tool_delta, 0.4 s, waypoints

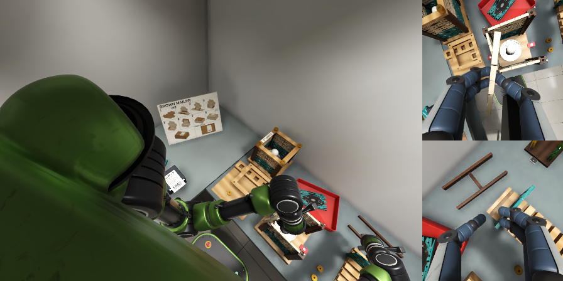R 668 862 36, 50 86 -5, -3 -4 -100, 22, tips 0 -20 145, 12 18 146, -12 18 147. L 262 662 137, 22 94 27, 34 19 -92, 2, tips 0 10 144, 12 -9 146, -12 -9 146. Base. Camera 993, 0 82 58, 100 0 0

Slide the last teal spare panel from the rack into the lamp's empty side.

R510544520478474565501t500500500i500500500m500500500 L500500500500500500498t500468480i500531480m500530481 B500500500
